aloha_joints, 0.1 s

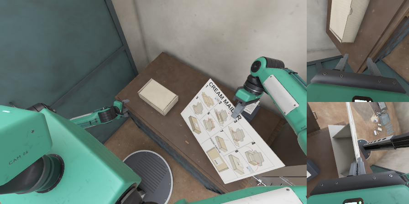R joints 110 40 -124 83 127 -101 147, 559 -315 383, -56 -2 -83, -76 41 50, 3. L joints -22 38 -26 132 -17 -66 -30, 392 271 111, 69 12 -71, -70 -14 -70, 59. Torso joints 866. Base. Camera 219 -241 1004, 29 36 -88, 58 -80 -14
[-0.388, 0.660, -0.455, 2.295, -0.299, -1.156, -0.524, 0.54, 1.926, 0.705, -2.171, 1.447, 2.209, -1.761, 2.571, 0.03, 0.866, 0.000, 0.000, 0.000]

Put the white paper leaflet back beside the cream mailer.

[-0.389, 0.661, -0.455, 2.296, -0.300, -1.154, -0.523, 0.54, 1.926, 0.704, -2.170, 1.446, 2.212, -1.766, 2.571, 0.00, 0.867, 0.006, 0.007, 0.118]
